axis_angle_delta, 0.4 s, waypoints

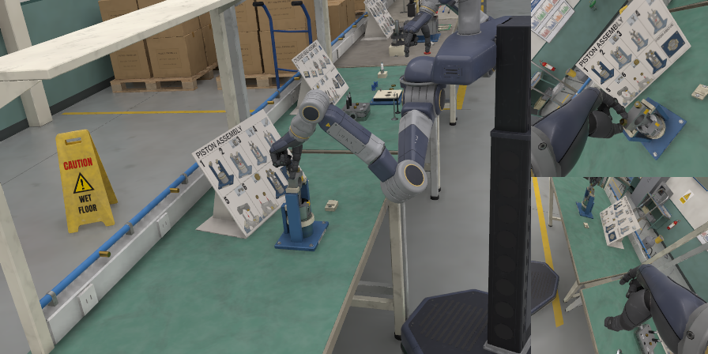R 342 -303 353, 0 0 -100, 50 87 0, 49, tips 15 3 125, 15 90 125, 6 44 74, -10 40 66, -22 39 60. L 322 542 218, 0 0 -100, -100 4 0, 0, tips 4 -38 125, 25 -56 126, 7 -45 69, -10 -41 62, -22 -41 56. Base. Camera -644 1756 874, 61 -69 -39, -78 -61 -13

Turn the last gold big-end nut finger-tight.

right position: 0.0 0.0 0.0; gripper: 4.9; thumb: 0.0 0.0 0.0; index: 0.0 0.0 0.0; middle: 0.0 0.0 0.0; ring: 0.0 -0.1 -0.1; little: 0.1 0.0 -0.1
left position: 0.0 0.0 0.0; gripper: 0.8; thumb: 0.9 0.7 0.0; index: -0.8 -0.8 0.0; middle: 0.0 0.0 -0.1; ring: 0.0 0.0 0.0; little: 0.0 0.0 0.0
base: 0.0 0.0 0.0
